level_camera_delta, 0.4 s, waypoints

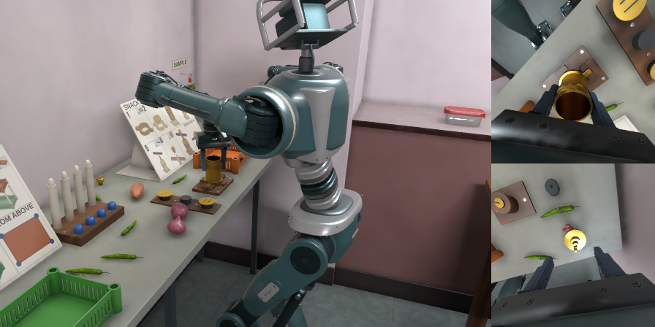R 142 542 1975, -1 100 0, 39 0 92, 76. L -94 567 1432, 1 100 0, -96 1 -27, 57. Base. Camera 642, 1 36 93, 100 -3 0

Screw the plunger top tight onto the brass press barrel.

R499556508500500500500 L500501500501605500490 B500500500
